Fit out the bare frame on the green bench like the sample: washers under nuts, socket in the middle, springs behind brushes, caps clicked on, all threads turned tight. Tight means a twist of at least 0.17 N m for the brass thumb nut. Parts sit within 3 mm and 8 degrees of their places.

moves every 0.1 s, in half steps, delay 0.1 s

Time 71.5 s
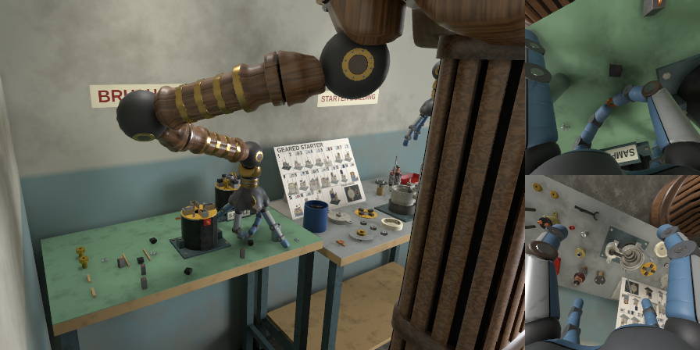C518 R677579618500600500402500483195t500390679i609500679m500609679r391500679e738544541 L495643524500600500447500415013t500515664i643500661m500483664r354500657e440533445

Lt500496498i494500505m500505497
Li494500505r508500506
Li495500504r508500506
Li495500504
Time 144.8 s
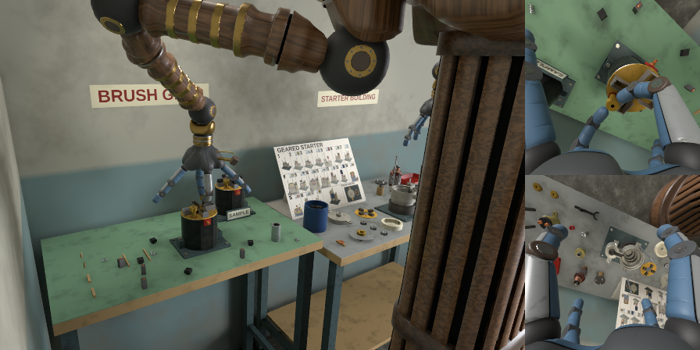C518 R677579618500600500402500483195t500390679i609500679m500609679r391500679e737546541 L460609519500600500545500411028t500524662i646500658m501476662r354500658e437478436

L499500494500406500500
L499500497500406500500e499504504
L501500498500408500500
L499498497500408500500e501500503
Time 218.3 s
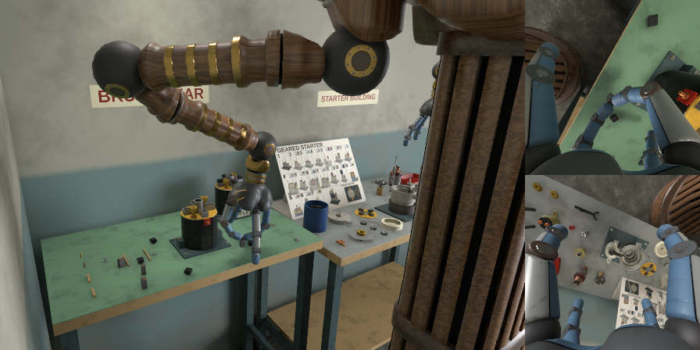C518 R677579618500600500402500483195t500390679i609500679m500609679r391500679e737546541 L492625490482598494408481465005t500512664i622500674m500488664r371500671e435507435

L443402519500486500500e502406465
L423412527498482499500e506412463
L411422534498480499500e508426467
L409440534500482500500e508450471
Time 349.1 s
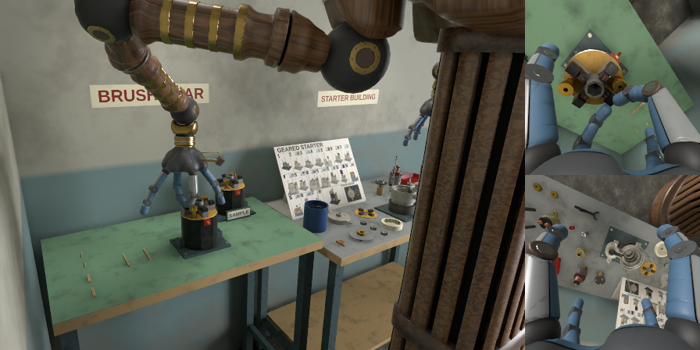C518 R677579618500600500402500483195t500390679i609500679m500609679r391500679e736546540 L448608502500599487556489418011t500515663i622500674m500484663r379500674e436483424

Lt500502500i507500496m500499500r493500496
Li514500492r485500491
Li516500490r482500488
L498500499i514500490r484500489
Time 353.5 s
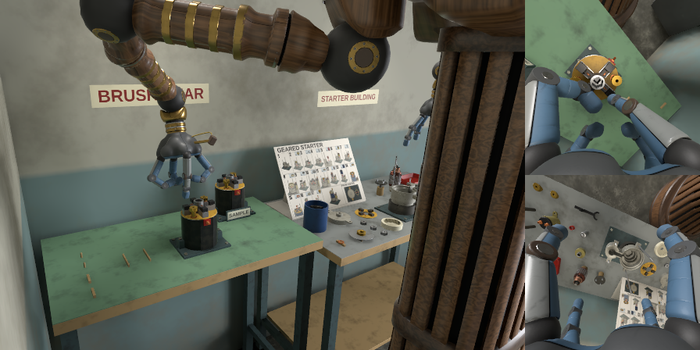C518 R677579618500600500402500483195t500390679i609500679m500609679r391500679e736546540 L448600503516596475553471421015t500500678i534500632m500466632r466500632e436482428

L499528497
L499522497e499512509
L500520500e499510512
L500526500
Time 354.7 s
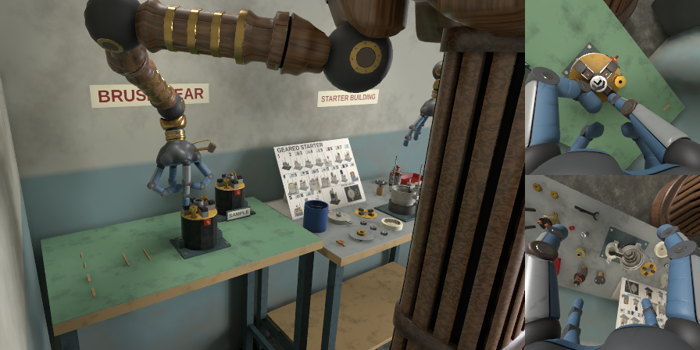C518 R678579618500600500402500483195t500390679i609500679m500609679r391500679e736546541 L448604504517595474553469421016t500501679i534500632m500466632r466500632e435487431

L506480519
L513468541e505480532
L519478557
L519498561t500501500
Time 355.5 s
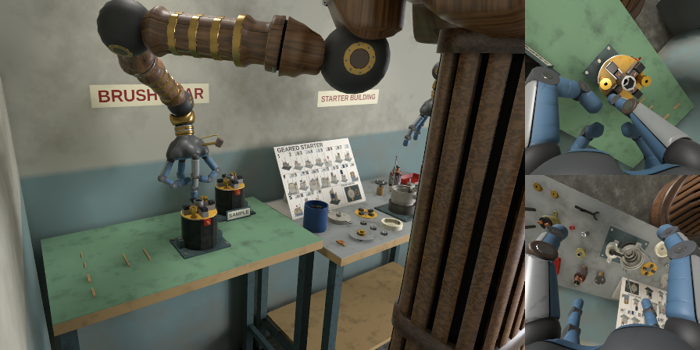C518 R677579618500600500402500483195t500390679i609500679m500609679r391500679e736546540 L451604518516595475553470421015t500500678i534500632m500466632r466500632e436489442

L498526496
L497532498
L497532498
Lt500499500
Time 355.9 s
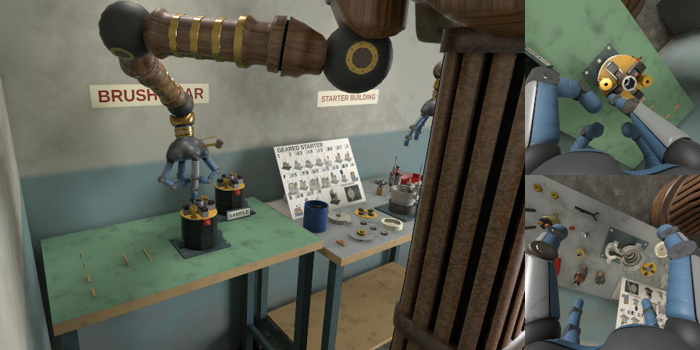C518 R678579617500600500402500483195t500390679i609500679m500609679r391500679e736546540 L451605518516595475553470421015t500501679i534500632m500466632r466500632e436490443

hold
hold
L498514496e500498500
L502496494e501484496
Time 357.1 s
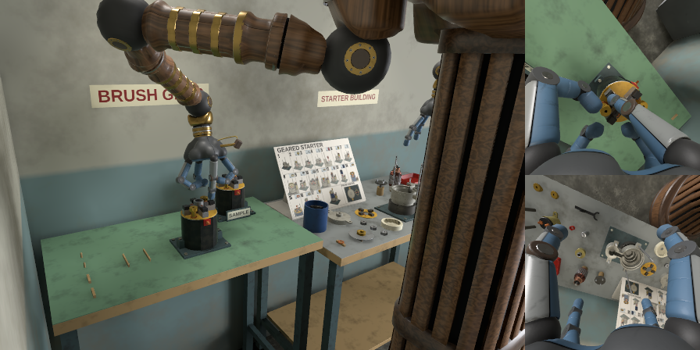C518 R678579618500600500402500483195t500390679i609500679m500609679r391500679e736546540 L466604514516596475553471421015t500500679i534500632m500466632r466500632e437486442

L497524498
L497532498
Lt500501500
hold
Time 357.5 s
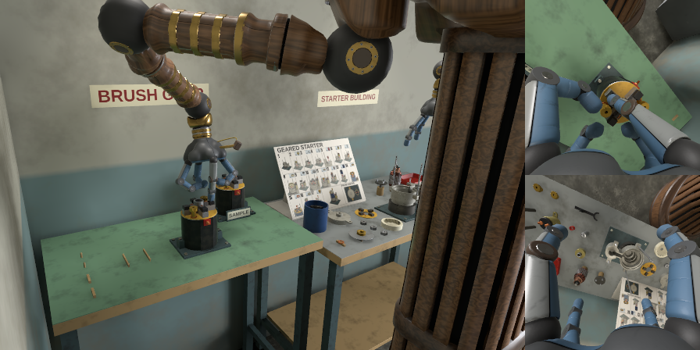C518 R678579617500600500402500483195t500390679i609500679m500609679r391500679e736546540 L466605514516595475553470421014t500499678i534500632m500466632r466500632e436488442

hold
L497532498
L498530496t500499500
L498514496
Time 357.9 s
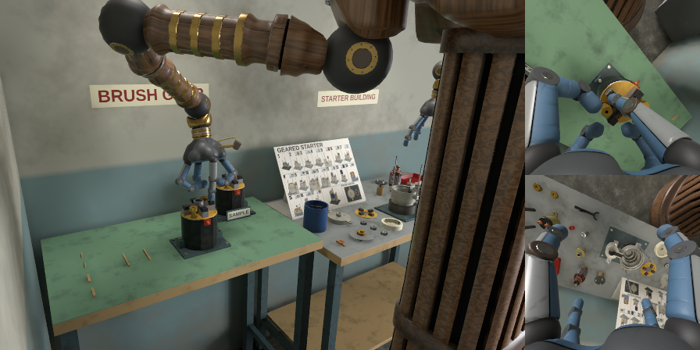C518 R678579618500600500402500483195t500390679i609500679m500609679r391500679e736546541 L465605515517595474553469421016t500501679i534500632m500466632r466500632e436488443

L497496493e500488490
L495480472e499472473
L492468448
L490478430
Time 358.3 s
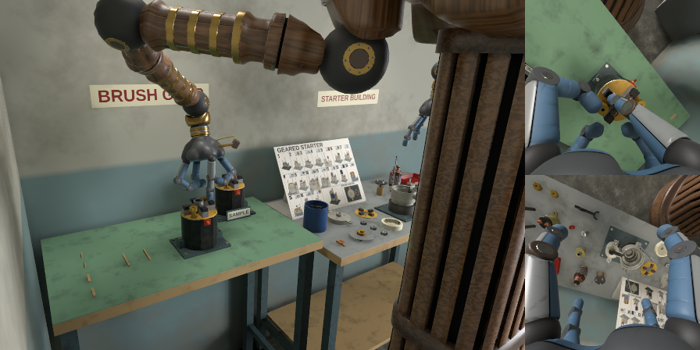C518 R677579618500600500402500483195t500390679i609500679m500609679r391500679e736546541 L464602512516595475553470421015t500500679i534500632m500466632r466500632e436486440

L489498427
L491516453
L494526484
L497528501e498514513
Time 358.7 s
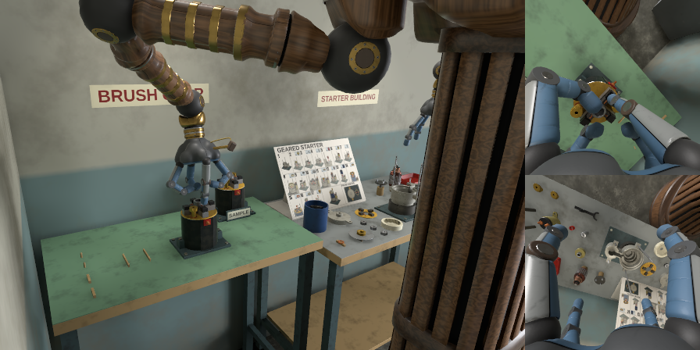C518 R678578617500600500402500483195t500390679i609500679m500609679r391500679e736546540 L462602500516596476553471421015t500500679i534500632m500466632r466500632e436483428

L501524503
L500526500
L498532499
L498532499
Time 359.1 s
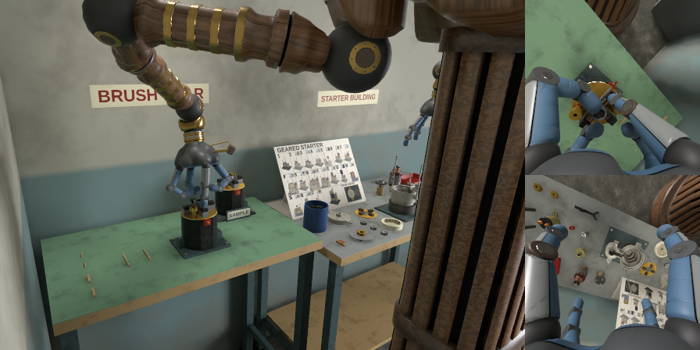C518 R678579618500600500402500483195t500390679i609500679m500609679r391500679e736546541 L462605500516595475553470421015t500501679i534500632m500466632r466500632e436484429

hold
Lt500499499
hold
L501530498
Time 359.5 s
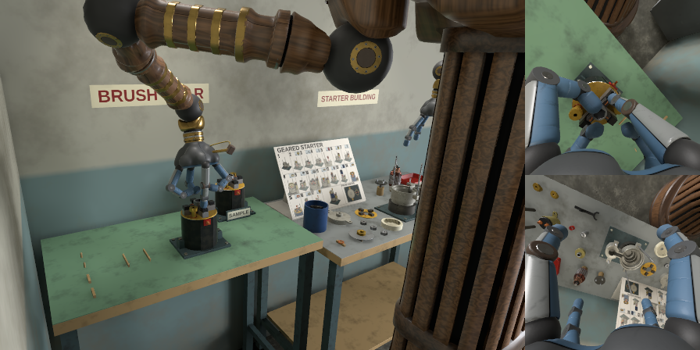C518 R678579618500600500402500483195t500390679i609500679m500609679r391500679e736546541 L462605500517595474553469421016t500501679i534500632m500466632r466500632e436485430

L501514498
L503492499505498503500t500497499
L512460503509494518500e509444497
L527428506512490535500t500499499
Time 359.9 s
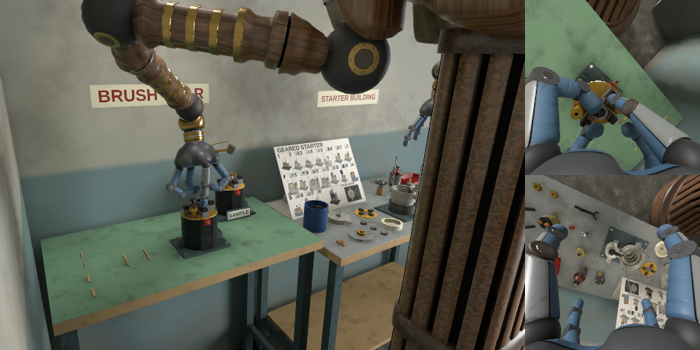C518 R677579618500600500402500483195t500390679i609500679m500609679r391500679e736546541 L462603501515596476555472421014t500500679i534500632m500466632r466500632e436484429

L545418512516488547500t500501500
L553428514518486551500e517434531
L552440519521484551500e503488534
L547450520523484547500e501510552
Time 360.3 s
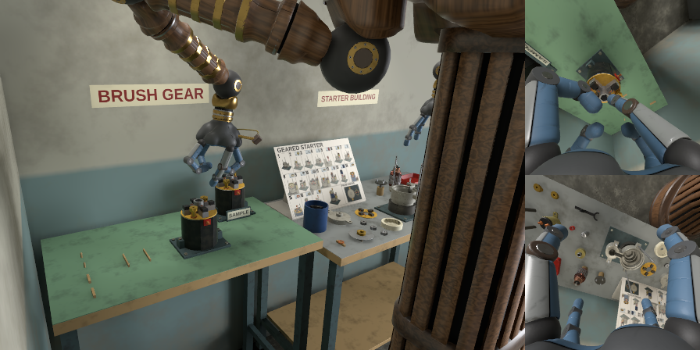C518 R678579618500600500401500483195t500390679i609500679m500609679r391500679e736546540 L471587505482598488567503426015t500500678i534500632m500466632r466500632e440465433

L536460518518488537500e500520556
L528470512511494522500e496530538
L520482506505496511500e494526523
L512490501e499514516
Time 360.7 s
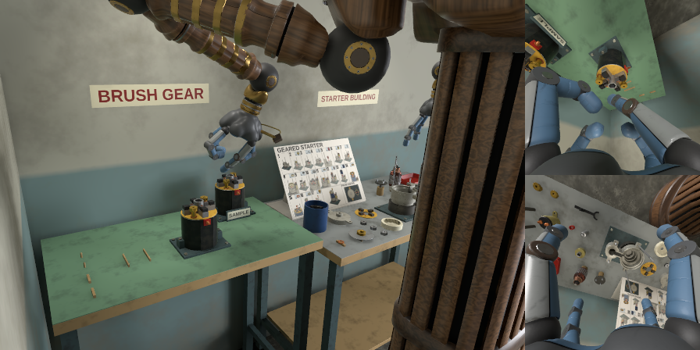C518 R677579618500600500402500483195t500390679i609500679m500609679r391500679e736546540 L478579509460592498568528432015t500500678i534500632m500466632r466500632e440469442

hold
L501500498
hold
hold
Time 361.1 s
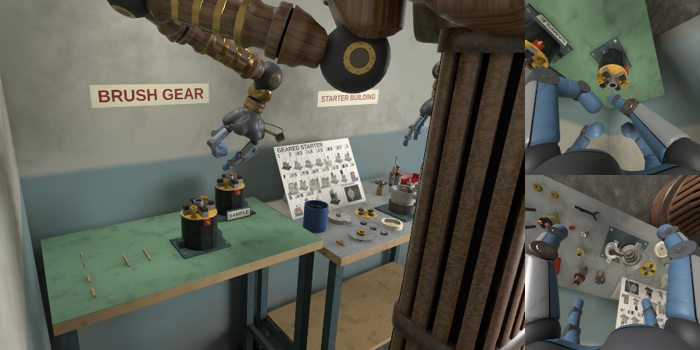C518 R677579618500600500402500483195t500390679i609500679m500609679r391500679e736546540 L479578509460591498568529433015t500500678i534500632m500466632r466500632e440470444

hold
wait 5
L499500497502500501500
hold
hold
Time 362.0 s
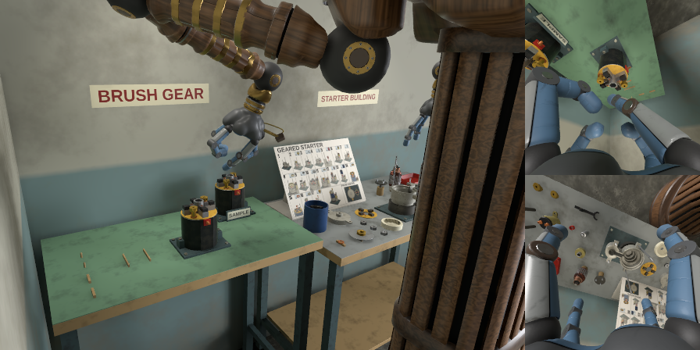C518 R677579618500600500402500483195t500390679i609500679m500609679r391500679e736546540 L479578509459591498568529433015t500500678i534500632m500466632r466500632e440470444

hold
hold
hold
hold
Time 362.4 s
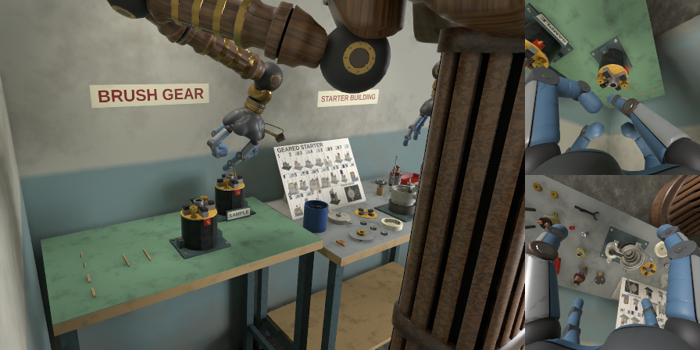C518 R677579618500600500402500483195t500390679i609500679m500609679r391500679e736546540 L479578509459591498568529433015t500500678i534500632m500466632r466500632e440470444

hold
hold
hold
hold
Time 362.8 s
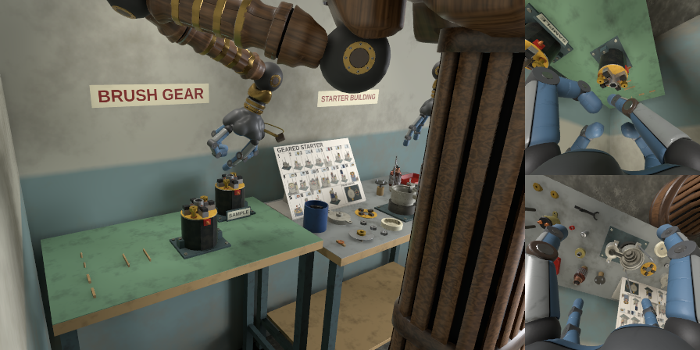C518 R677579618500600500402500483195t500390679i609500679m500609679r391500679e736546540 L479578509459591498568529433015t500500678i534500632m500466632r466500632e440470444

done
